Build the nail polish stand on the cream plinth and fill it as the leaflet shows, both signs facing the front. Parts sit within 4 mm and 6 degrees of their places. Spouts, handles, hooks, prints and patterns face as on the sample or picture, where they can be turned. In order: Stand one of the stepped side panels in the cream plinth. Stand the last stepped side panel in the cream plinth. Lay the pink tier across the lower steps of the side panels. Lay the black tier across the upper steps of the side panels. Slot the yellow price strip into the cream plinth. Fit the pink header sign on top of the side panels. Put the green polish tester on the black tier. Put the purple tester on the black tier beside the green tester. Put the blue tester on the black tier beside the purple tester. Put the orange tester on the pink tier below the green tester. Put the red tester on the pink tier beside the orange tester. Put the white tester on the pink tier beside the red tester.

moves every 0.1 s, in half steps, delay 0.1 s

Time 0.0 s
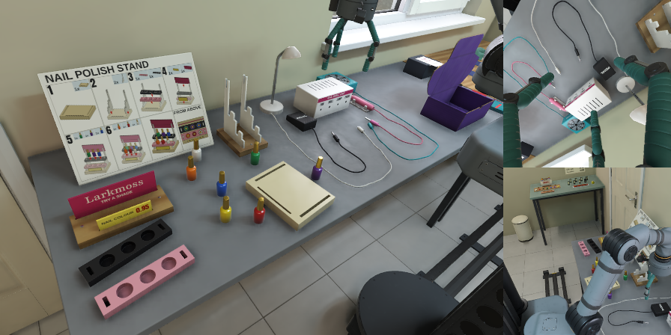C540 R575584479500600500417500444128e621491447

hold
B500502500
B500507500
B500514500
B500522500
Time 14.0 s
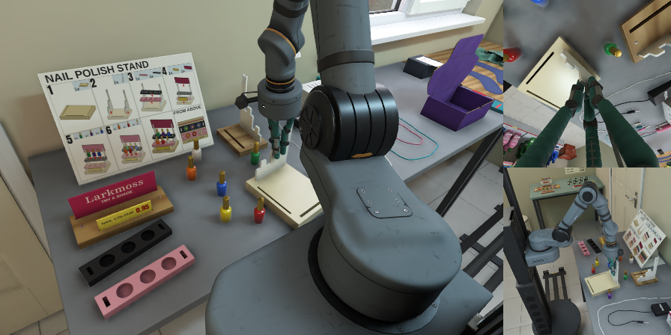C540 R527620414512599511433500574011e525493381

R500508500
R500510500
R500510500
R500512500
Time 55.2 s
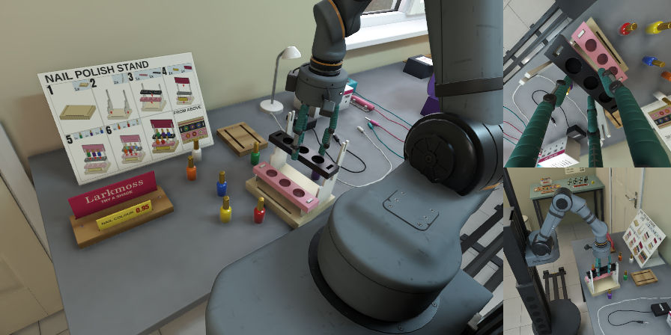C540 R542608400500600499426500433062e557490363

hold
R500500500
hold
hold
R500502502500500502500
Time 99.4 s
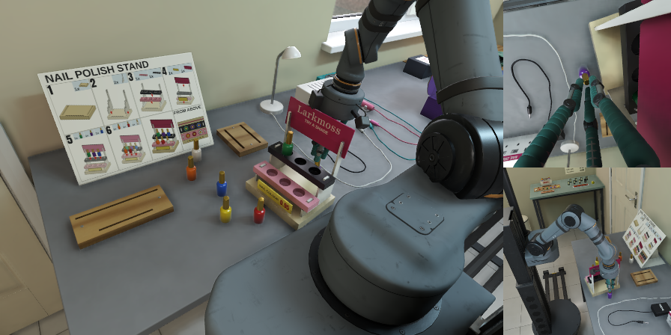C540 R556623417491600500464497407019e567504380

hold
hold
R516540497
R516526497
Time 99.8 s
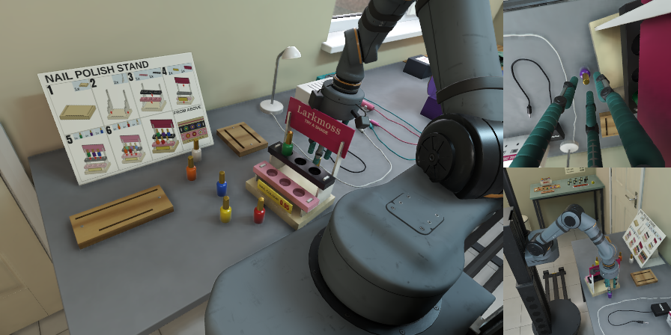C540 R556623417491600500464497407038e567504380

R516510497
R512492499
R508476499501496486500
R504476498502488494500
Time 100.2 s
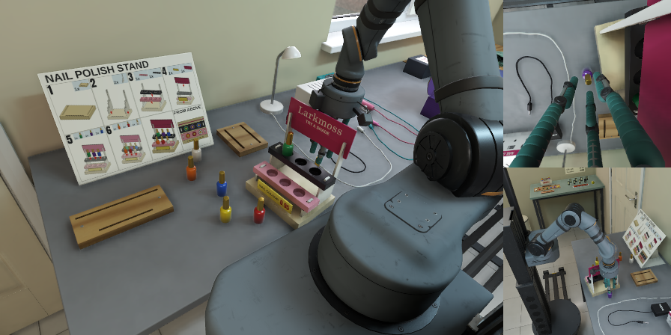C540 R558622416496600499469498405038e566503379

R502486500504478504500
R502496500501472510500
R500498502501468512500
R500498500501466514500
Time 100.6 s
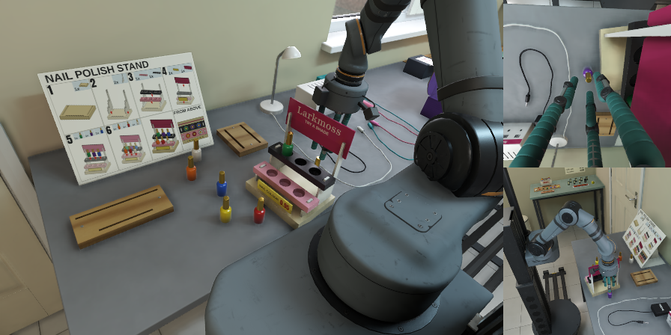C540 R558618416494600500483499401038e567501376

R500498500501466516500
R500498500501468516500
R500498500501470514500
R500500500501476510500
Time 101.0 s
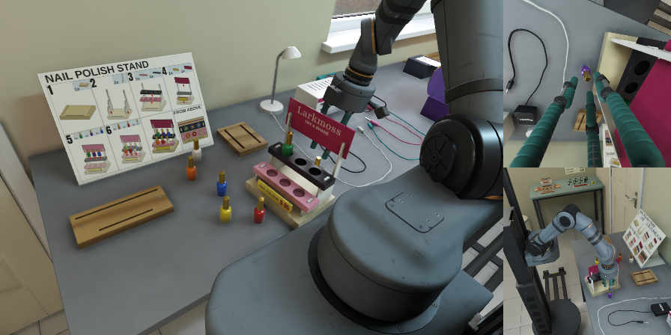C540 R558618416483598497508499400038e572502377

R500500500501484508500
hold
hold
R498502500500500500500
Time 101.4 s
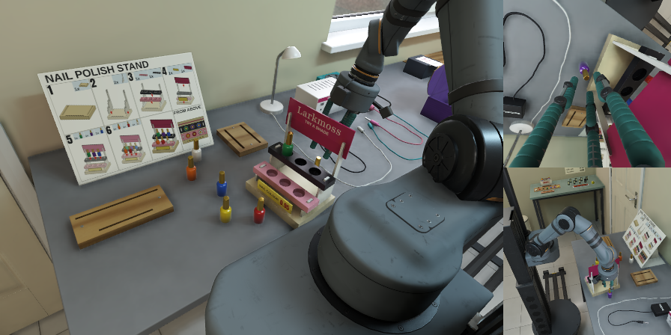C540 R558617416477597496521501402038e575503377

hold
hold
hold
R498512498
R496524498
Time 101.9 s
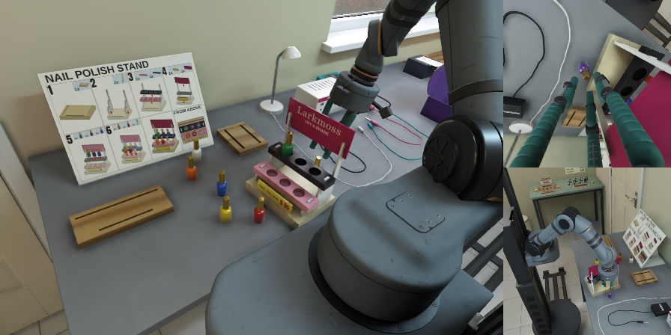C540 R558618416477597496521501402038e575504377

R494536498
R496540500
R498536500
R500528502500500500500
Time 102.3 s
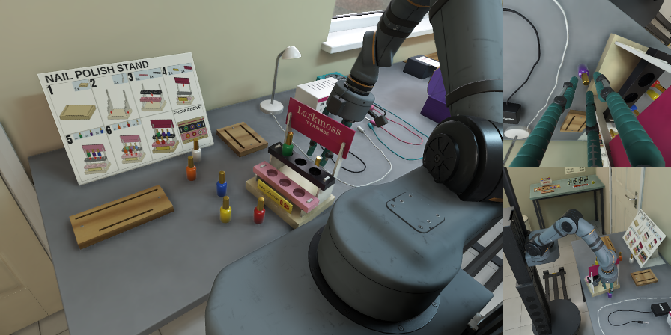C540 R557624416478597495521500402038e574507380

R500520500
R500512500
hold
hold
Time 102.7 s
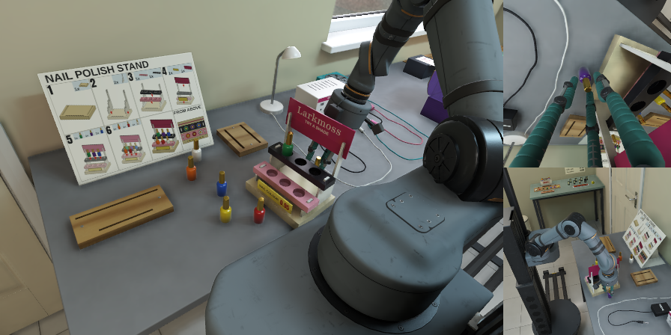C540 R557629416478597495521500402038e574510382

R500500500500500500470
hold
hold
hold
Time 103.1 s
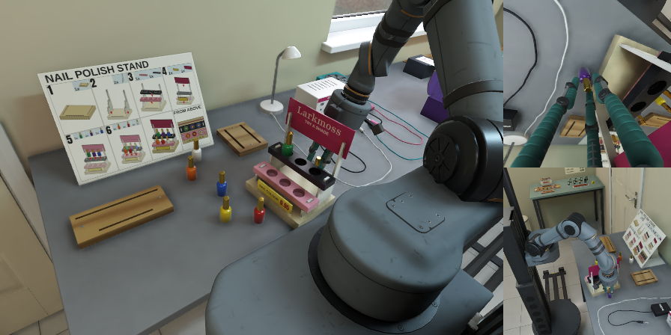C540 R557629416478597495521500402029e574510382

hold
hold
hold
hold
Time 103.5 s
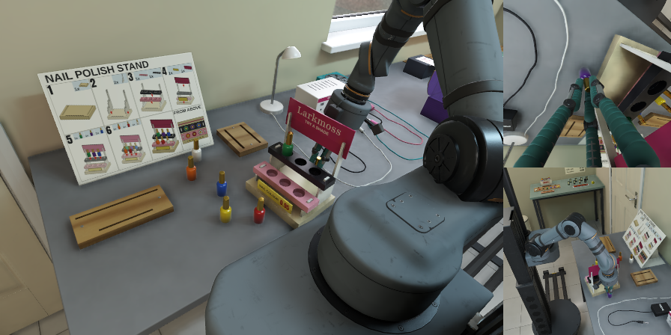C540 R557629416478597495521500402016e574510382

hold
hold
hold
hold
R500484500
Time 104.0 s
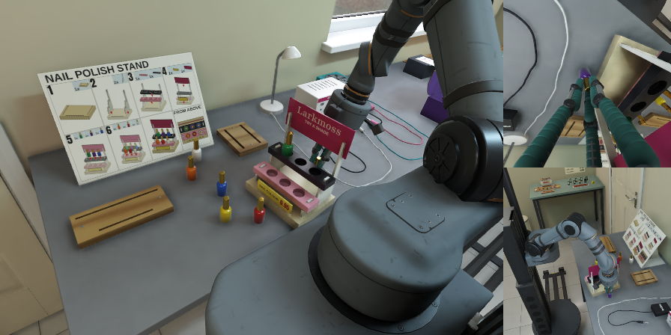C540 R557629416478597495521500402015e574510382

R500464500
R500438498
R500420498
R500404500
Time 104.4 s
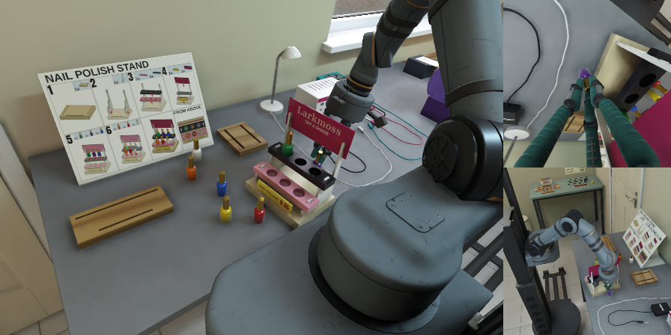C540 R557622416477597496521500402015e574505379

R500398498
R500396498
R498394500e499466458
R498394500e499474462
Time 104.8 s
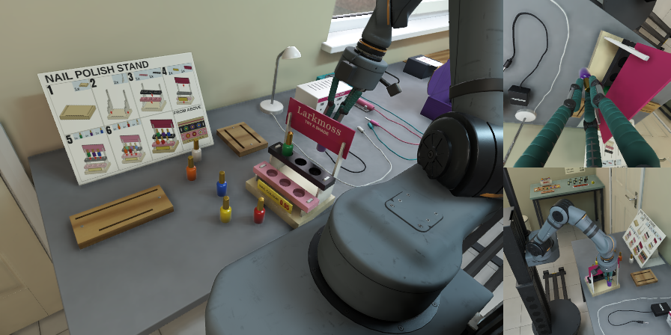C540 R557600416478597496521501402015e574494369

R498394498
R493396491
R487402487498502500500
R485430487498514500500
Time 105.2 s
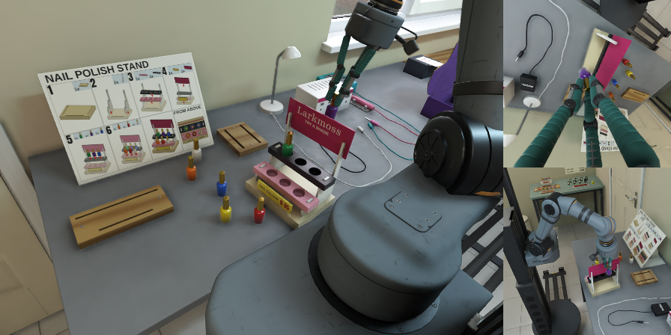C540 R556577415477597496521501402015e573488361

R485458487498528500500
R487476487498536500500
R485480487498538500500
R483484485498538500500
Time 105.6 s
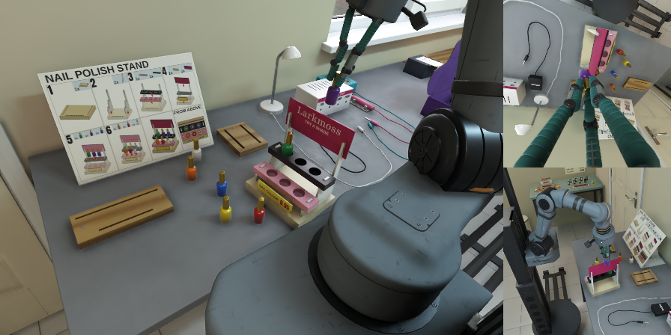C540 R553566412478597499503500400015e571485354

R481488484500536500500
R481492482500536500500
R482494480498536500500
R480496480498536500500
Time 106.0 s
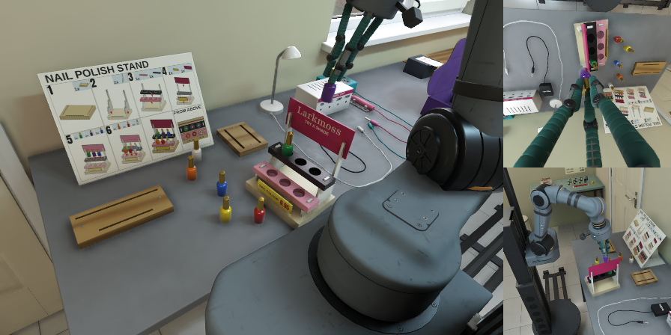C540 R550563409479598505475500403015e570482346

R479498482498538500500
R483502483498538500500
R485506485500536500500
R487512487500536500500
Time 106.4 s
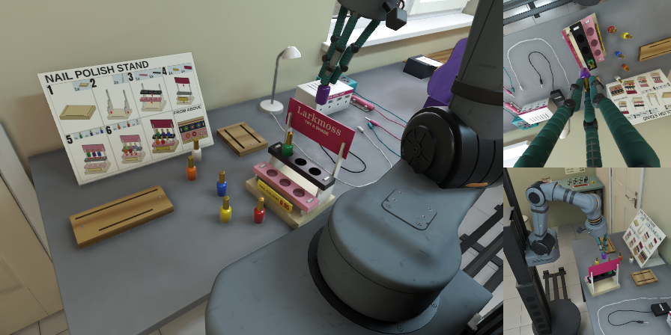C540 R545563405481598510449499414015e568480340

R485518487498536500500e501496484
R485532487498530498500
R487550485500520500500
R489576489500510500500
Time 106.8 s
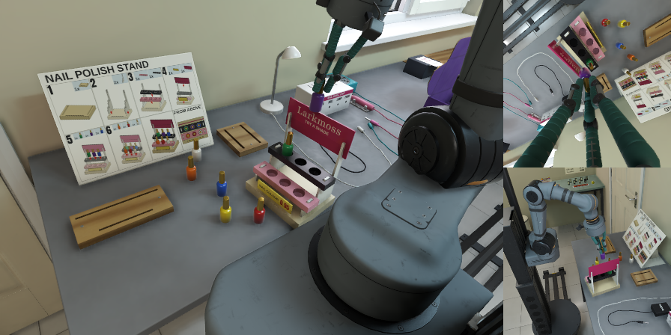C540 R542567402486598514429500429015e568479336

R493594493500504500500
R496598498
R500590498
R502570498
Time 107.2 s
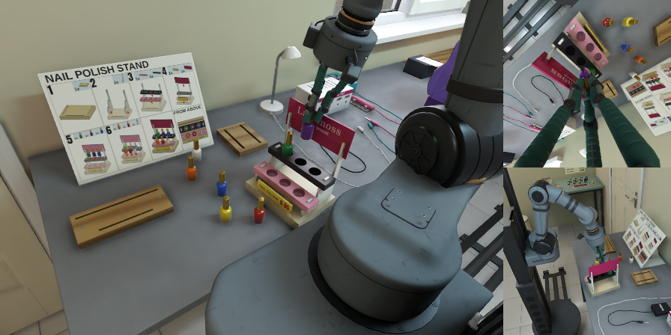C540 R540586400486598514426499433015e565480342

R502550500
R500528500
R500514500
hold
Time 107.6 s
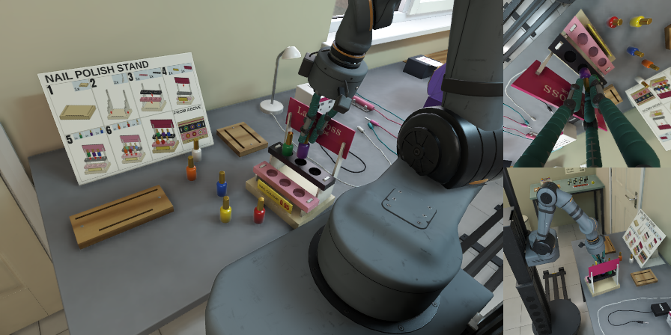C540 R541598400486598515426499433015e563482350

R500502500
hold
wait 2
R500502500
R500506500498500500500
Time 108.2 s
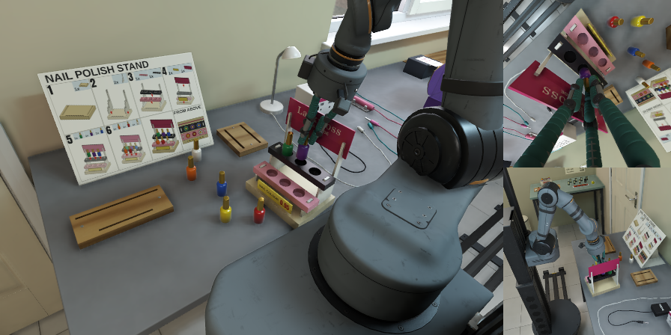C540 R541598400486598515426500433015e563482350

R502510500496502500500
R502512500
R500512500500500500500
R500508500
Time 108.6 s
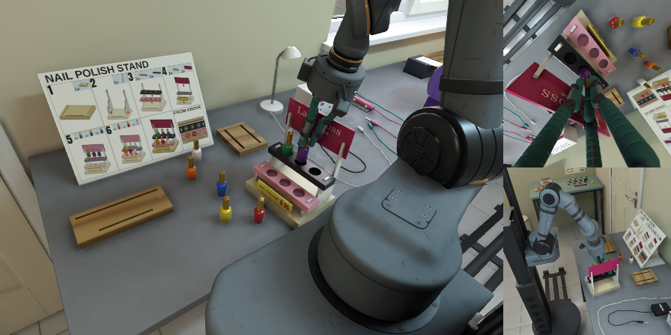C540 R541600400486598513425498433015e562483353

R500506500
R500506500
R500506500
R500506500
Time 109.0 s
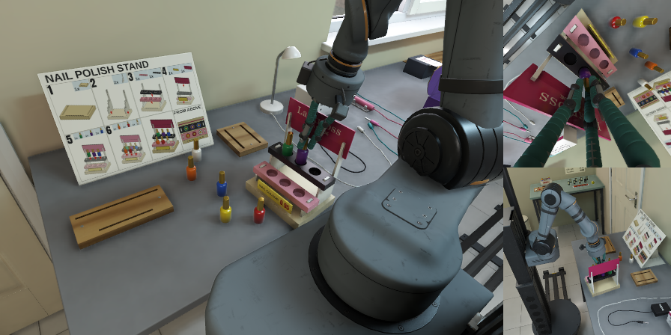C540 R541602400486598513426499433015e562484354

R500506498
R500508498
R500510500
R500508500
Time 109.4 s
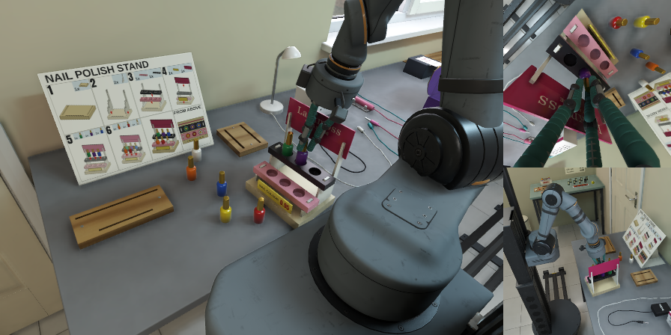C540 R541604400486598513426499433015e562484355

R500506500
R500504500
R500504500
hold
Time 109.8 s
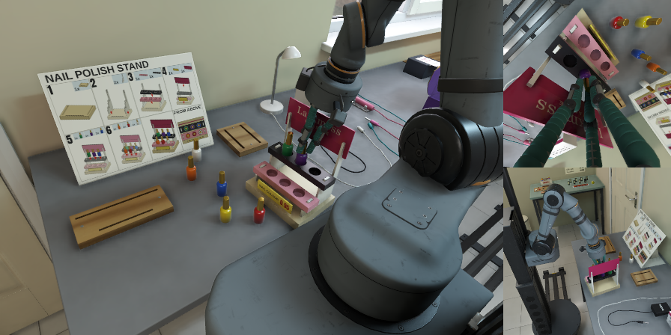C540 R541605400486598513426499433015e561485356

R500500500
hold
hold
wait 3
R500500500500500500511
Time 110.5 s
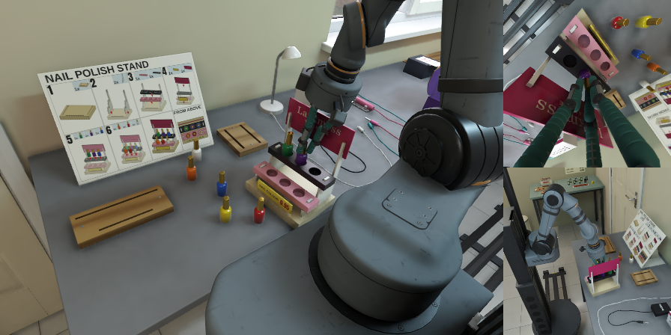C540 R541605400486598513426499433015e561485356

hold
hold
hold
R500498500
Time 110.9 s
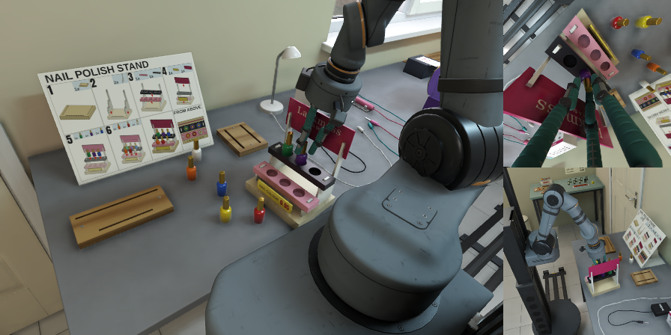C540 R541605400486598513426499433026e561485356

R500486500
R500470500
R500456498
R496448496500500500512
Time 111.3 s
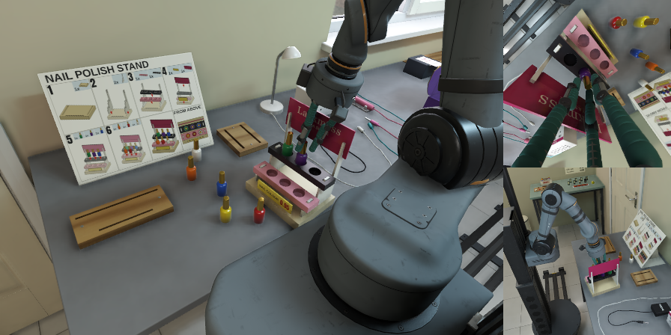C540 R541602400486598513426499433026e562484353

R487458489
R472476478
R448500472498500500500
R426516472498500498500
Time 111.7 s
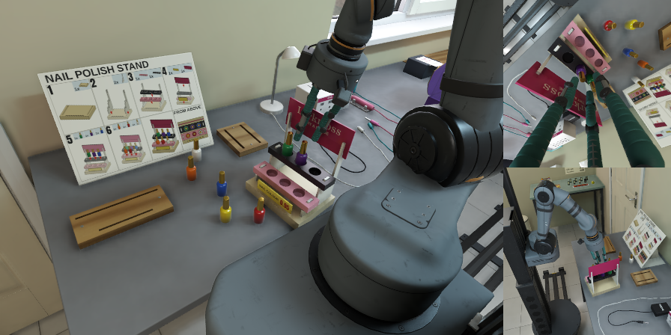C540 R538593397486598514426499433039e563481346

R413530481494500496500
R408540491491500491500
R410546501489500491500
R409548505491500491500
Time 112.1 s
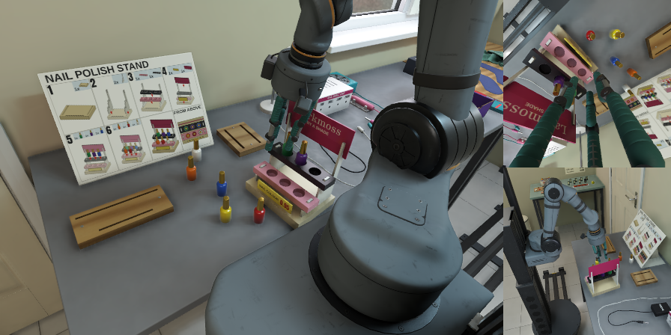C540 R521599393490599510426499433038e550482352

R413550507491500491500
R415552507491500491500
R423552508495500494500
R437550507496500496500
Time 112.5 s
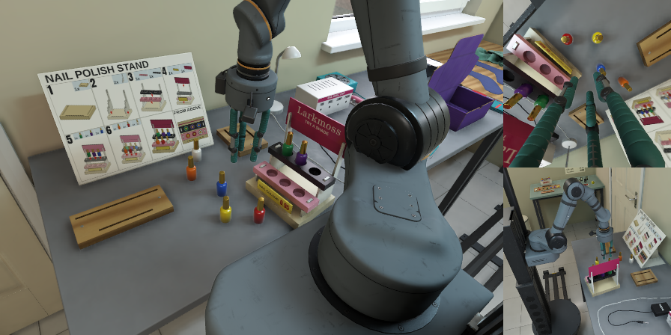C540 R501610394498600502426499433038e528489366

R461540505
R482530503
R496516502
hold
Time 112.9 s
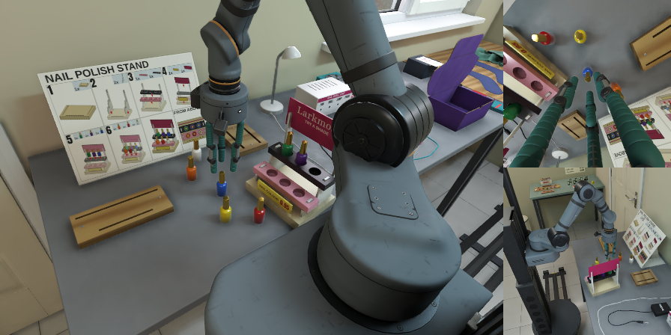C540 R492619395500600500425500433038e516496372

hold
R500498500
R500500500
R500514498
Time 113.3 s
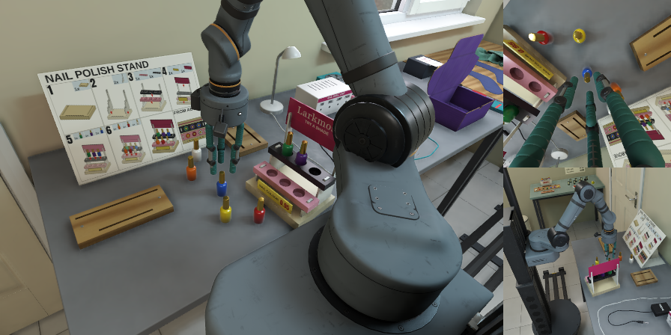C540 R492620395500600500426500433038e516496372

R500530498500500498500
R498536498
R498536500
R500526500
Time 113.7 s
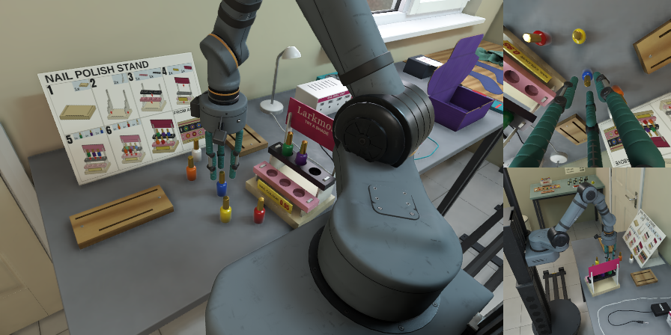C540 R492625395501600500426501433038e513499374

R500512500
R500504500
hold
hold
